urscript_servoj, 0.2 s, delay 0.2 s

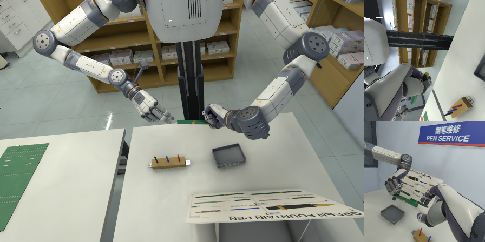R joints 38 67 -78 129 -11 -19 99, 419 -95 258, 14 61 -78, 85 33 41, 29, tips 15 24 124, 24 68 125, 7 69 125, -10 41 65, -22 39 60. L joints 56 30 -73 79 -63 91 26, 436 43 205, -7 -68 -73, 100 -6 -4, 0, tips 36 -59 113, 21 -42 66, 5 -40 64, -10 -37 59, -22 -37 55. Torso joints 907. Base. Camera 863 4 755, -64 -7 -76, 2 99 -11
servoj([0.6699, 1.1718, -1.3552, 2.2590, -0.1881, -0.3251, 1.7228]) # right
rq_move(178) # right
set_thumb([0.015, 0.024, 0.124]) # right
set_index([0.024, 0.068, 0.125]) # right
set_middle([0.007, 0.069, 0.125]) # right
set_ring([-0.010, 0.041, 0.065]) # right
set_little([-0.022, 0.039, 0.060]) # right
servoj([0.9716, 0.5186, -1.2764, 1.3839, -1.0952, 1.5840, 0.4487]) # left
rq_move(255) # left
set_thumb([0.036, -0.059, 0.113]) # left
set_index([0.021, -0.042, 0.066]) # left
set_middle([0.005, -0.040, 0.064]) # left
set_ring([-0.010, -0.037, 0.059]) # left
set_little([-0.022, -0.037, 0.055]) # left
set_torso([0.907])
set_base([0.000, 0.000, 0.0000])

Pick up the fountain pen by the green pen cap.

servoj([0.2131, 1.0469, -0.8644, 1.9764, -0.1847, 0.2390, 1.8765]) # right
rq_move(177) # right
set_thumb([0.015, 0.025, 0.124]) # right
set_ring([-0.010, 0.040, 0.066]) # right
set_little([-0.021, 0.039, 0.060]) # right
servoj([0.9711, 0.5200, -1.2760, 1.3850, -1.0948, 1.5842, 0.4476]) # left
set_thumb([0.031, -0.078, 0.100]) # left
set_index([0.020, -0.040, 0.065]) # left
set_ring([-0.009, -0.037, 0.059]) # left
